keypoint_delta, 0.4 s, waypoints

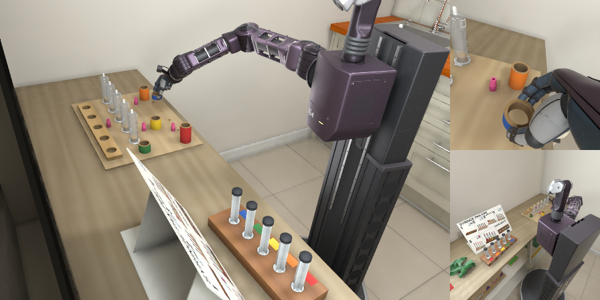R -233 681 1381, -41 90 -13, -30 0 95, 35, tips 13 16 104, 20 64 105, 5 63 105, -8 33 50, -18 33 45. Base. Camera 765, 3 56 83, 100 -6 0

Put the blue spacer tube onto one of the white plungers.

R538484418515501496507501459t502518496i499490498m500491498r500502498l500501498 B500500500
